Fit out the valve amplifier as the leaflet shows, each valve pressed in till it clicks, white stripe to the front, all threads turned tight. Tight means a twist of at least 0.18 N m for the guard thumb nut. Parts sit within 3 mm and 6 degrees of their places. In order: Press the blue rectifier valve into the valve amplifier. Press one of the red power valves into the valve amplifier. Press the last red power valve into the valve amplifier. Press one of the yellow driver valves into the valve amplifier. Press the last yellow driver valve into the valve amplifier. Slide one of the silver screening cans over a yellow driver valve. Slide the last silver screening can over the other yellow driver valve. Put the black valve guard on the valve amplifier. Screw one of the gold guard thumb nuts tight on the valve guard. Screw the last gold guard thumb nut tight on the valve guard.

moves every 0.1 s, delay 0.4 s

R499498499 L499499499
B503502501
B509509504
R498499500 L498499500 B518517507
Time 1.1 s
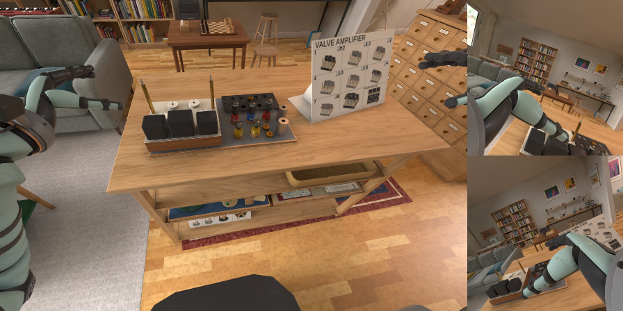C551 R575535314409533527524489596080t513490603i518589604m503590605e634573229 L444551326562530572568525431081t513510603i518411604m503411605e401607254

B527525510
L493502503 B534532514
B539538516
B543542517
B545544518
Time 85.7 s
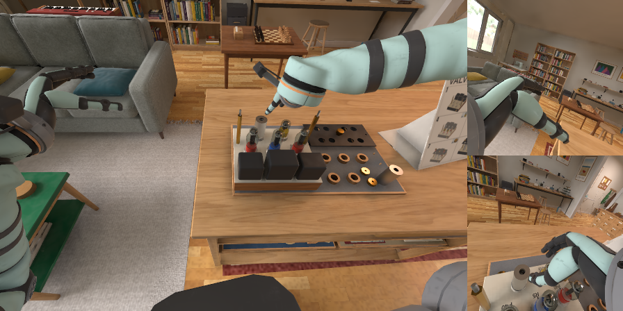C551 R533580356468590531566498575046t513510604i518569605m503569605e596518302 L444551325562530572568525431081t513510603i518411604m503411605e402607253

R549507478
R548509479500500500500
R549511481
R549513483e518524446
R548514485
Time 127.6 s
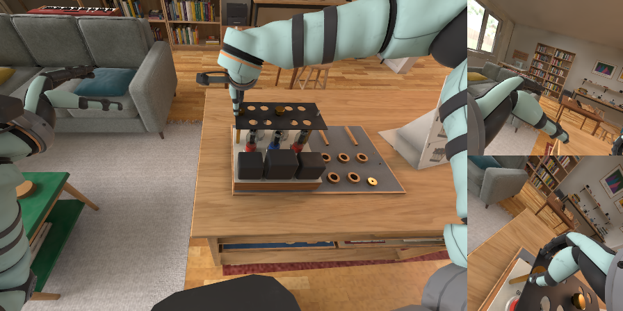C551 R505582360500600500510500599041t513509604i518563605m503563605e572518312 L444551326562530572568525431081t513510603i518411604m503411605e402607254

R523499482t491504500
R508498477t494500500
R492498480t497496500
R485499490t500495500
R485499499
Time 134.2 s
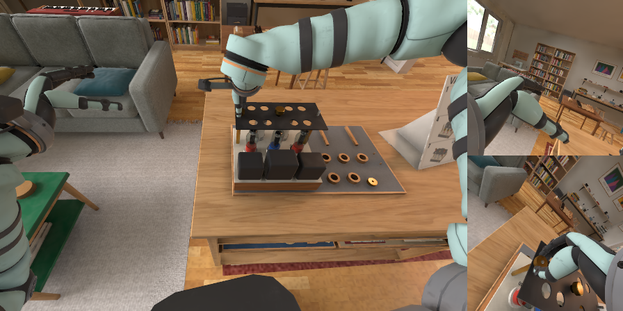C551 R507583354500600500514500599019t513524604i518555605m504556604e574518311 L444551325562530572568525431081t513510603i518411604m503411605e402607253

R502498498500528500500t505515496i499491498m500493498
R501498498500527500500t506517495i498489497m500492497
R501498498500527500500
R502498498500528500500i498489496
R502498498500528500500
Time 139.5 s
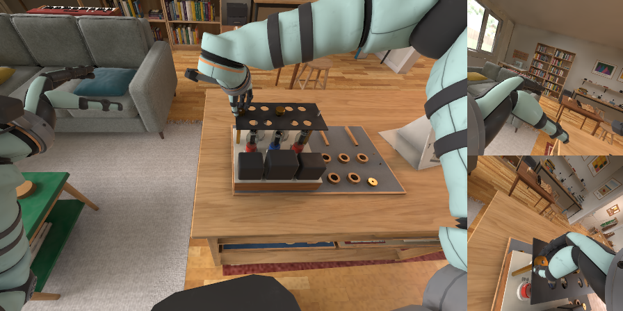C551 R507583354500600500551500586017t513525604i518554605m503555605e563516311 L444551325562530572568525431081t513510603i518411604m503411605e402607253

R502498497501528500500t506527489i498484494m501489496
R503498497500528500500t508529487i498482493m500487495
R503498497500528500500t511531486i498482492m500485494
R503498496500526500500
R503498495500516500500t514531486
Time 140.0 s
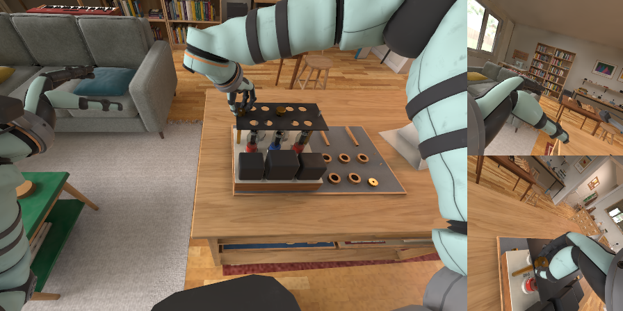C551 R507583354500600500579500562016t509526604i519553605m503557605e555516311 L444551325562530572568524431081t513510603i518411604m503411605e402607253

R503498496500506500500
Rt516530485
hold
Rt513524490i496486494m500489495
R502498497t504508498i498496499m500496499
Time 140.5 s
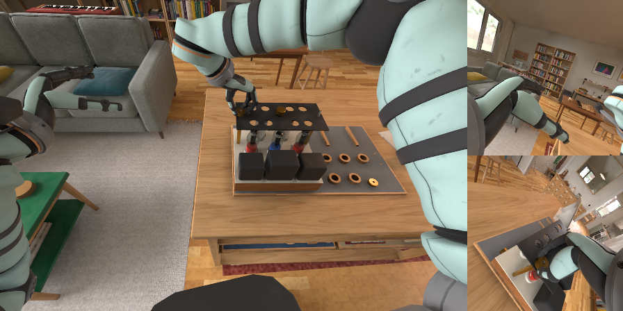C551 R507583354500600501598500522014t505527603i521550604m504556605e546518311 L444551325562530572568524431081t513510603i518411604m503411605e402607253

R501497498t499499500i500501500m500501500
Rt500499500i500501500m500501500
R502496497t500498500i500502500m500501500
R502488497t501498500i500502500m500502500
R504480497500501500500t502493500i500505500m500505500e501493497
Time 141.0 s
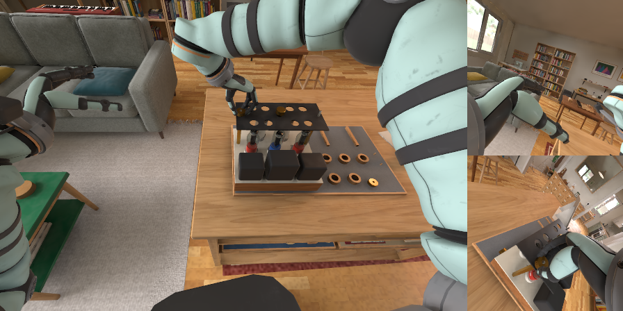C551 R507583354500600501598499521014t506527603i521551604m504557605e545518311 L444551325562530572568524431081t513510603i518411604m503411605e402607253

R513477492500504500500t505491501i498509500m500507500e511490497
R524480486500507500500t505492501m500504500
R536488481500508500500t505496501i497505501m500501500
R544499477499509500500i497502500
R548505477499510500500t502500500
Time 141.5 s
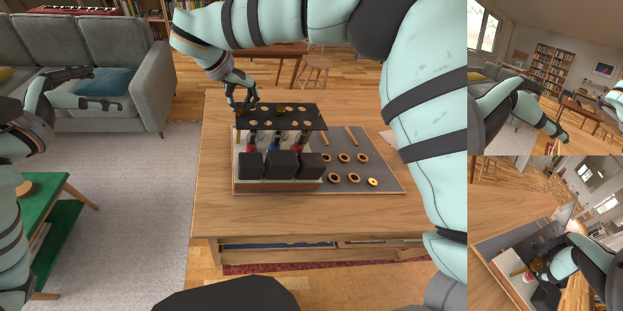C551 R508578354500600501598499520022t505523603i522555605m504560606e545516310 L444551325562530572568525431081t513510603i518411604m503411605e402607253

R549509478500510500500
R548511479500510500500t501500500
R548513481499510500500
R548515482499510500500
R548516484499510499500
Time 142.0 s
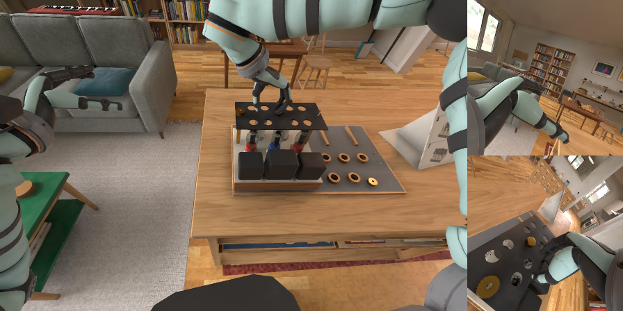C551 R527574344500600501600500505035t511516604i518563605m504563606e565510308 L444551325562530572568525431081t513510603i518411604m503411605e402607253

R548517485499510499500
R547519486500510500500
R546519487500510500500
R547519488499510499500
R546520490500510499500
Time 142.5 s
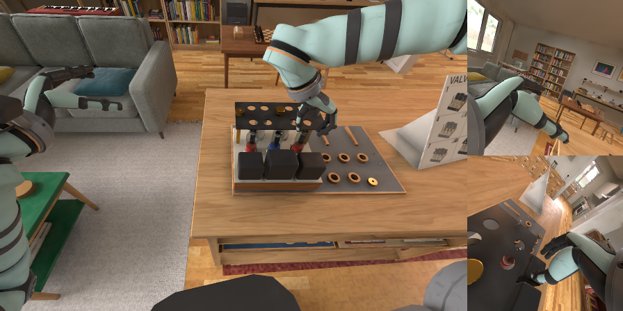C551 R553582335500600501599500486035t512516604i518563605m504563606e589514303 L444551325562530572568525431081t513510603i518411604m503411605e402607253

R545522491500510500500
R545523493500509500500
R545524494500509499500
R543525495500510499500
R541527496500510499500
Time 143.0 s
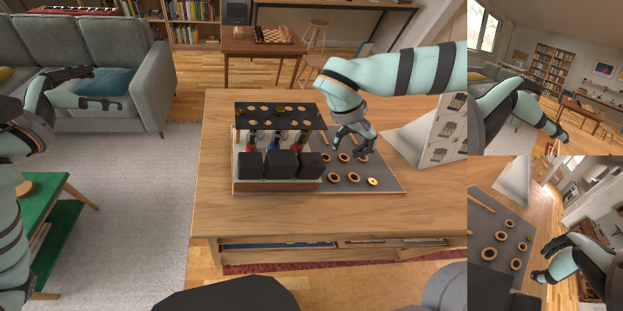C551 R578594329500600500594500467035t512516604i518563605m504563606e607521293 L444551325562530572568525431081t513510603i518411604m503411605e401607253

R538530497501509500500
R533530498501509500500
R521525499501507499500
R509518500501504499500
R503509499
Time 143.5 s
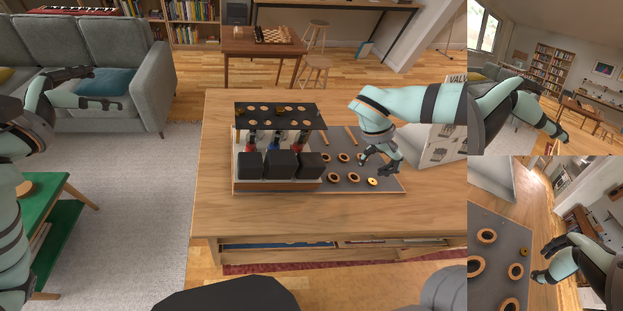C551 R603608327500600499587499450035t512516604i518563605m504563606e617528285 L444551326562530572568525431081t513510603i518411604m503411605e401607253

hold
R499497499500500500500
hold
R499498499
hold
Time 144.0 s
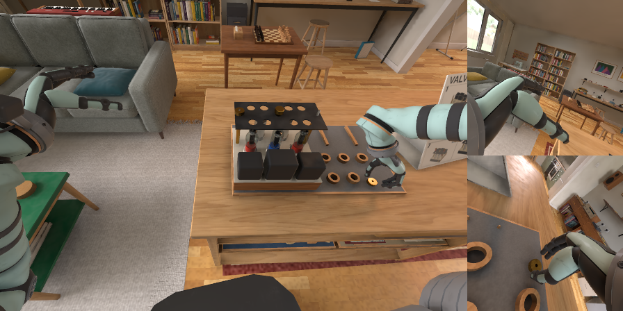C551 R613621326501600500581500441035t512516604i518563605m504563606e618534286 L444551326562531572568525431081t513510603i518411604m503411605e401607253

hold
hold
hold
R498498499
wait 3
R499502499t500505500i500496500m500494499
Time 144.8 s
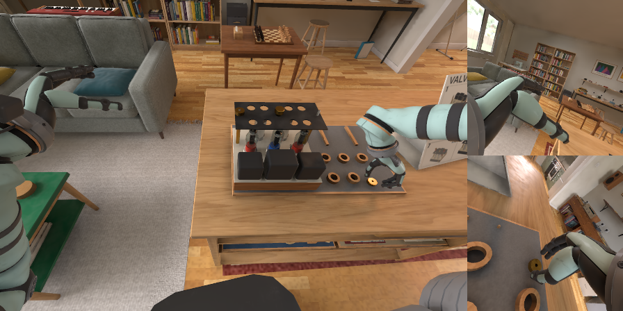C551 R613621326501600500581500441035t512516604i518563605m504563606e618534287 L444551326562530572568525431081t513510603i518411604m503411605e401607253

R499507499
R499508499
R499507499t500504500i500496500m500495500
R499503499t500504500i500496500m500496500
Rt500504500i500496500m500496500
Rt500502500i500496500m500495500
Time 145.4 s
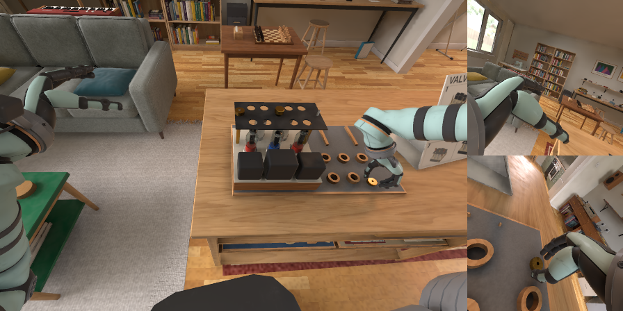C551 R613623327501600500581500441029t512519604i518560605m504559605e618535288 L444551326562530572568525431081t513510603i518411604m503411605e401607254

Rt500503499i500499500m500499500
Rt501508498i500497499m500499499
Rt501513496i500495498m500498498
Ri500494498
R500497499t501512497i499493498m500495499
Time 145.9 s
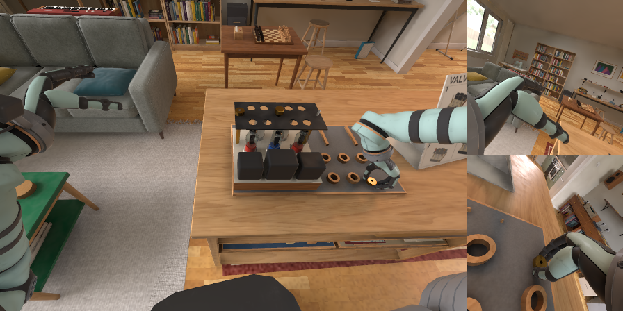C551 R613625327501600500581500441021t512521605i518556605m504554605e617536289 L444551326562530572568525431081t513510603i518411604m503411605e401607254

R499490499500498500500i499492498
R498482500500495500500
R492474503500488500500
R485468507500480500500
R478464511500474500500
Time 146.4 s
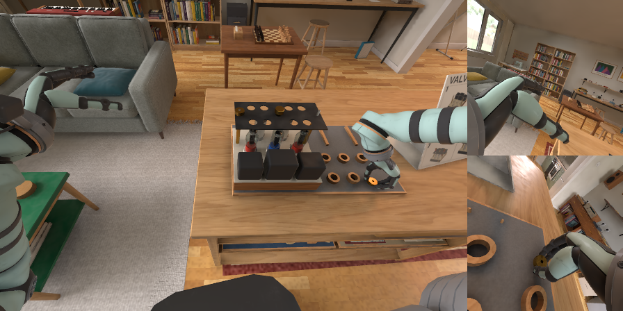C551 R613625326501600500581500441019t513524604i518556605m503555605e617536288 L444551326562530572568525431081t513510603i518411604m503411605e401607253

R473463514500472500500
R470464516500471500500
R468465517500471500500
R468467518500471500500
R468468518500471500500
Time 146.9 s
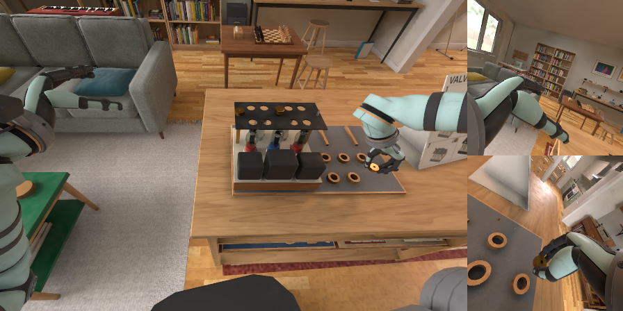C551 R605609331500600500596500472019t513524604i518556605m503554605e618529284 L444551326562530572568525431081t513510603i518411604m503411605e401607254

R467468518500471500500
R466469518500471500500
R466471518500471500500
R465471518500471501500
R466473518501472501500
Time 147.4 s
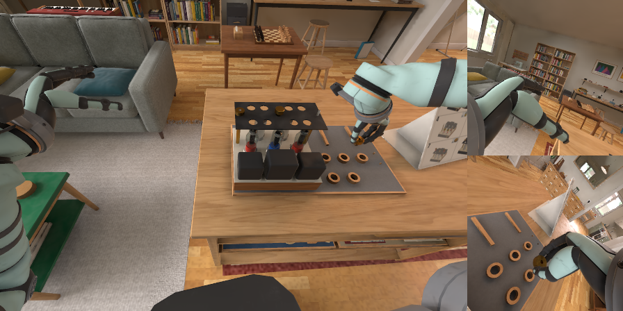C551 R588591341500600500596500528019t513524604i518556605m503554605e615523285 L444551326562530572568525431081t513510603i518411604m503411605e401607253

R468477518501474500500
R474485514500479500500
R481493510500485501500e492496506
R490502505500492501500
R497508501
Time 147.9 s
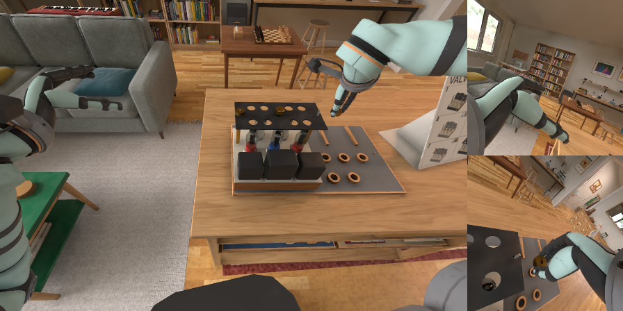C551 R569576352500600500567500574019t513524604i518556605m503554605e611518287 L444551326562530572568525431081t513510603i518411604m503411605e401607253

R500506499
hold
hold
hold
hold
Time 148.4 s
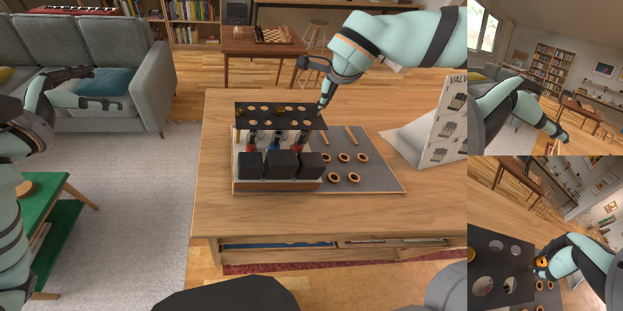C551 R562576356500600500552500585019t513524604i518556605m503554605e608516290 L444551325562530572568525431081t513510603i518411604m503411605e401607253

R500500499503499500500
R500502499505499501500
R500503498
R501504498
R500504499
R500504499
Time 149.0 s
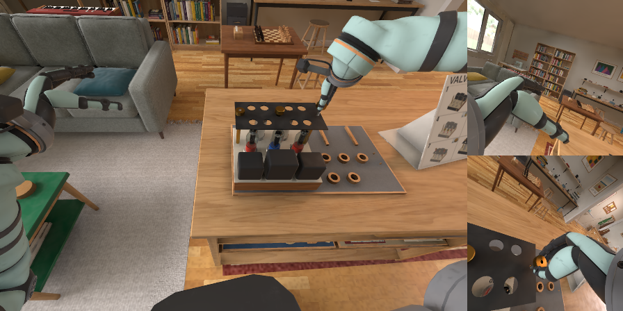C551 R562577356500600503551498586019t513524604i518556605m503554605e608517290 L444551325562530572568525431081t513510603i518411604m503411605e402607253

hold
hold
Rt500511497m500497498
hold
hold
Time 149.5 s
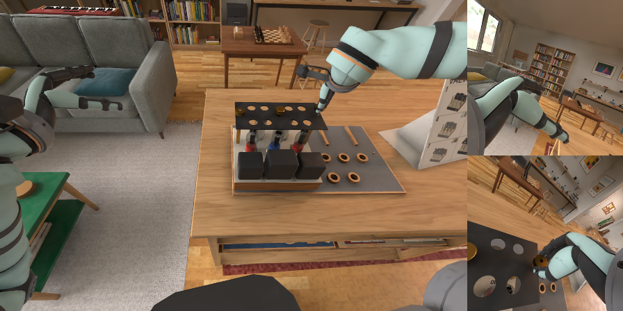C551 R562579356499600504551497586018t513524604i518556605m503553605e609518290 L444551326562530572568525431081t513510603i518411604m503411605e402607254

R500497499t501509498i500494499
R500493499t501507498i500495499m501497499
R500491499
R500492499
R500495499m500498500
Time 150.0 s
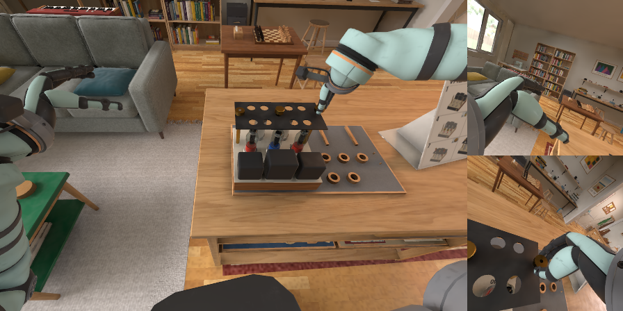C551 R562580356499600504551497586018t511524604i518556605m503553604e609518290 L444551326562530572568525431081t513510603i518411604m503411605e401607253

hold
hold
hold
hold
Rt502507499m500497499
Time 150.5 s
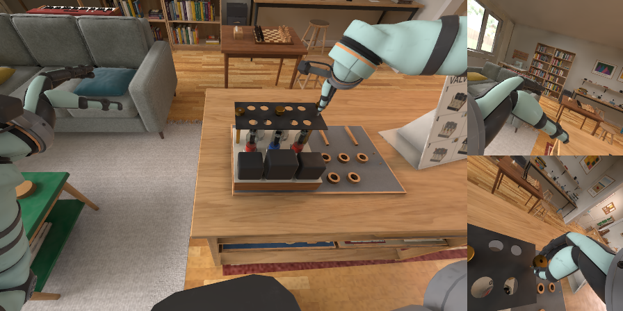C551 R562577356499600504551497586018t511524604i518556605m504554605e609517289 L444551326562530572568525431081t513510603i518411604m503411605e401607253

R500498498501500500500
R500498498502500503500
R501499498503500507500
R501499498504500508500
R501499497504500508500
R501500498504500507500
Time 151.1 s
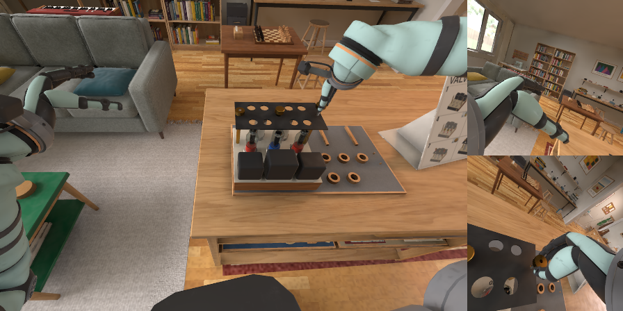C551 R562577356498600505551497586018t512523604i518556605m503553605e609517289 L444551325562530572568525431081t513510603i518411604m503411605e401607253

R501502498503500505500
R500504498501500503500
R499504499
R500503499
Rt502509498i499493498
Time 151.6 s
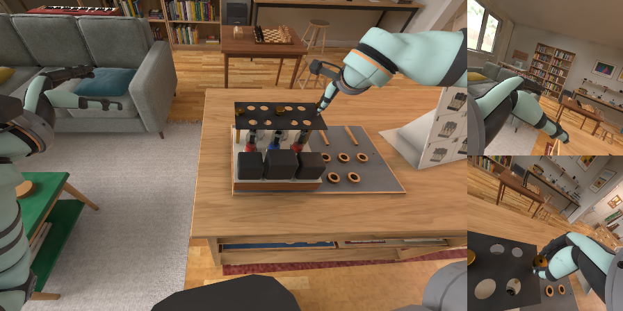C551 R562578356485598512552498585018t512523604i518556605m503553605e614521285 L444551326562530572568525431081t513510603i518411604m503411605e401607254

Rt502511497m500498499
Rt502507498i499495498m500499499
hold
Rt501507498
Ri500494499
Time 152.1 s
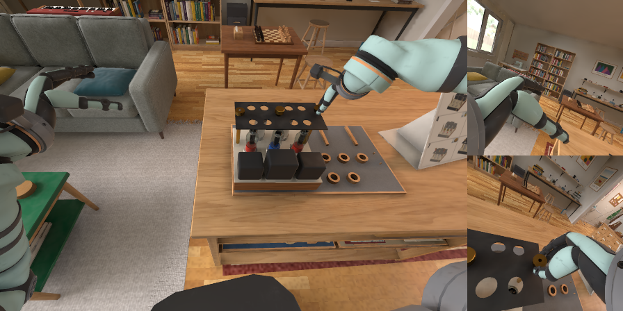C551 R562580355483598512552499585018t512524604i518556605m503552605e615522284 L444551326562530572568525431081t513510603i518411604m503411605e401607253

R499501499
R499504499500501500500
R500504499500505500500
R500503499500509500500t501507498i499493498
R499502499500512500500t501508498i499492498
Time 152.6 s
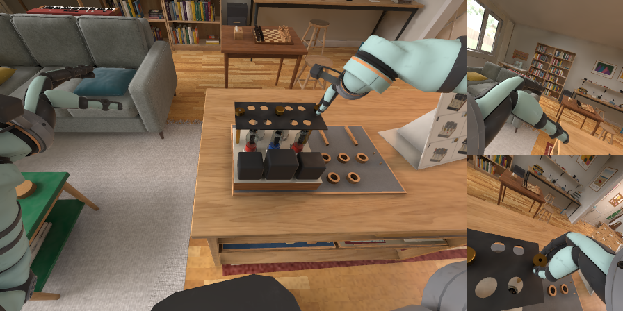C551 R562580355483598512552499585018t513524604i518556605m503553604e615522284 L444551326562530572568525431081t513510603i518411604m503411605e401607254

R500502499500514500500t501509498i499491498m500499500
R500502499500514500500
R500501499500511499500
R500501498499507499500
hold
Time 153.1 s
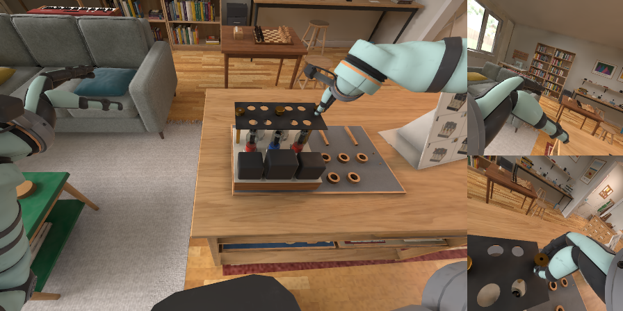C551 R562581356485598515564498577017t512525604i517556605m503552604e613521287 L444551326562530572568525431081t513510603i518411604m503411605e402607254

hold
R500501499500500500500
R501501499t501507498i500493498
R502500497t500502500i500498500
R503499496t500499500i500501500m500501500
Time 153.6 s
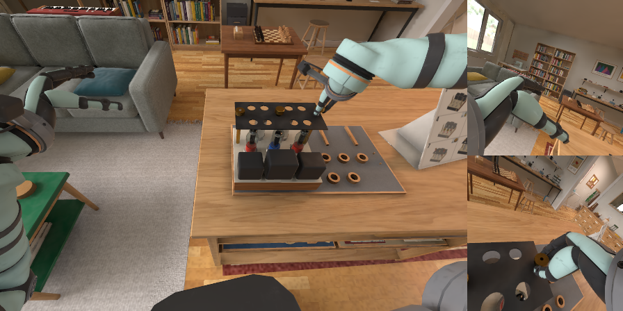C551 R562581356487598517574498568016t512525604i517556605m503551604e610520291 L444551326562530572568525431081t513510603i518411604m503411605e402607254

R507498496i500501500m500502500
R509497497t500499500i500502500m500502500
R505497502499498499500t500498500i500503500m500503500
R500497507498496498500t500495500i500506500m500508500
R496498510497495497500t501494500i500504500m500508501
R494499511497495497500t502496500i500503500m500507501
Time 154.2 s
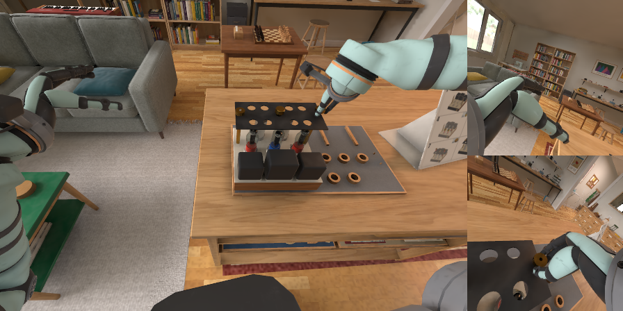C551 R564581355487598516574498568019t513523604i518557605m503552604e611520289 L444551325562530572568524431081t513510603i518411604m503411605e402607253

R497499511498495497500
R501498510498495497500m500502500
R505498509498495497500t500503499
R509499508498495498500t499504499
R516499505497494498500t497506499
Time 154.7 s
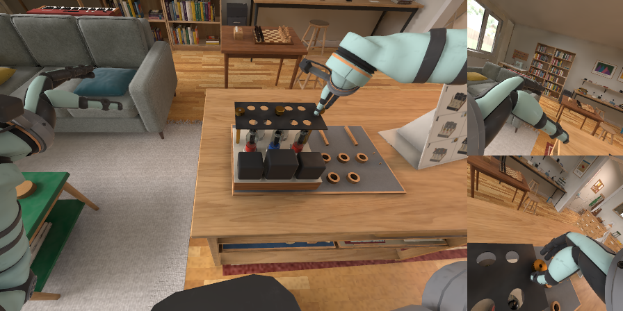C551 R564581358490599511569499573036t512513605i518563605m503561605e609520291 L444551326562530572568525431081t513510603i518411604m503411605e402607254

R521500499497494497500
R518500486498495497500t491505500
R508499475498495497500t492500500
R494498477497495497500t496498500
R483498487497495497500t500498500e492492505
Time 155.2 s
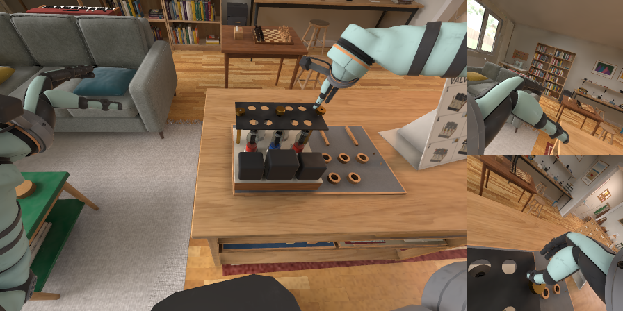C551 R567581364494600506561499579038t521512604i518563605m503563605e609520292 L444551325562530572568524431081t513510603i518411604m503411605e402607253

R481499499t501498501
R485499507
R490499508
R493498507t502501500
R496498509
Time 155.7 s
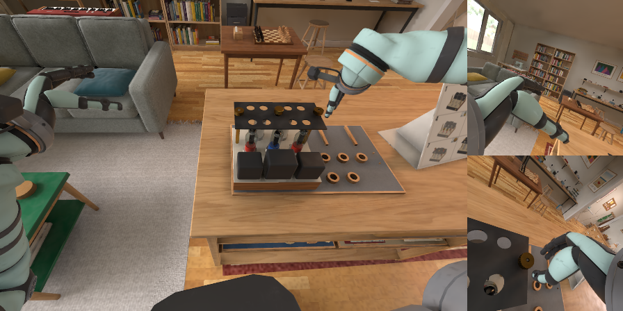C551 R568581356499600501553500585033t511517604i518563605m503563605e611519288 L444551326562530572568525431081t513510603i518411604m503411605e401607254

R499499511t504504500
R503499511t504507500
R509499510t503510499
R517499507t501512499
R524499501t498512499
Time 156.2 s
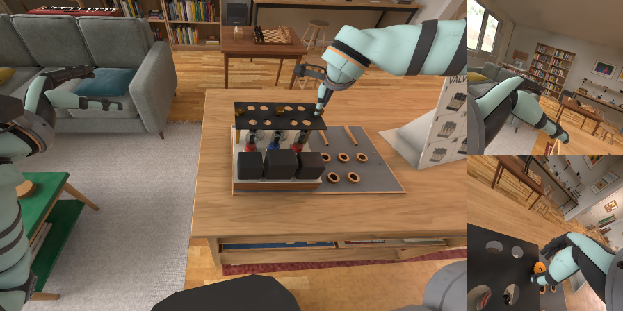C551 R563581360500600500552500585040t510510605i518563605m503563605e606518293 L444551326562530572568525431081t513510603i518411604m503411605e401607254

R522499487500499500500t493510499
R513499474t492504499
R497498476t494500500
R484498485t498495501
R481498498t499494501
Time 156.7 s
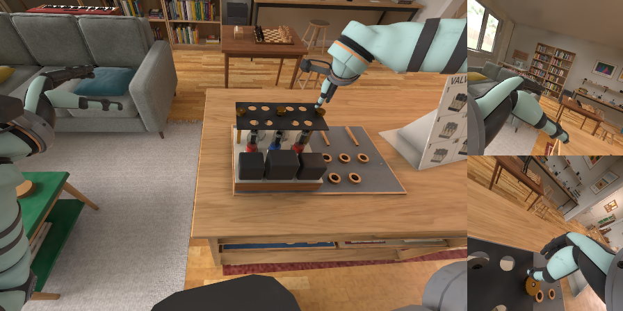C551 R568581364500600500553500585032t521518604i518563605m503563605e609519291 L444551325562530572568524431081t513510603i518411604m503411605e402607253

R485499507
R490499508t501497500
R493498507
R496498509
R499499511t504504500
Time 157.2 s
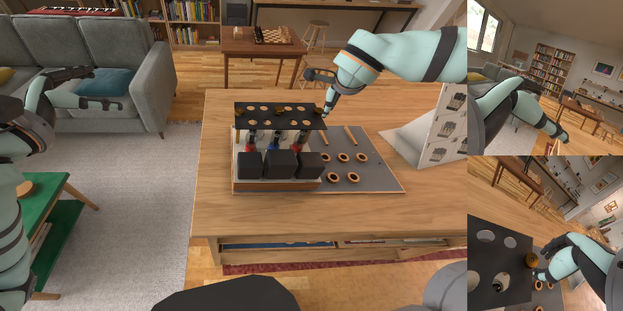C551 R566581356500600500552500586031t512519604i518563605m503563605e610519290 L444551326562530572568525431081t513510603i518411604m503411605e401607254

R503499511t504506500
R509499510t503509500
R517499507t501511499
R524499501t498511499
R522499487t493510499
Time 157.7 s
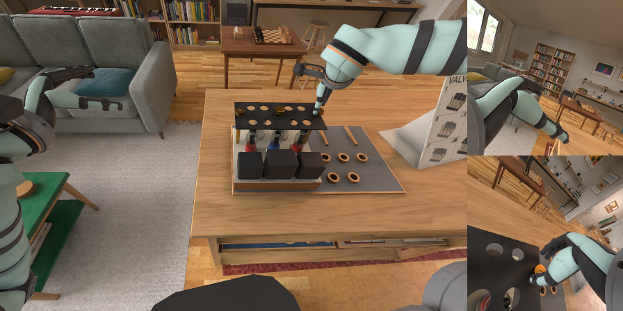C551 R562581361500600500552500586041t512509605i518563605m503563605e606519294 L444551326562530572568525431081t513510603i518411604m503411605e402607254

R514499475t492504500
R498498475t492499500
R484498484t496495500
R481499497t498494501
R485499507t500495501
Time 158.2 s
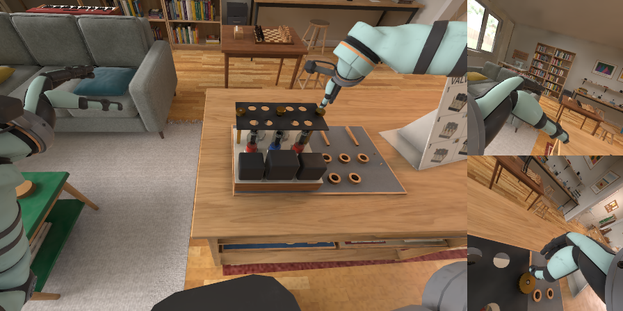C551 R570581362500600500552500585028t519522604i518563605m503563605e611520289 L444551325562530572568524431081t513510603i518411604m503411605e402607253

R490499509
R493498508t503500500
R496498509
R499499510t505504500
R504499511t504506499
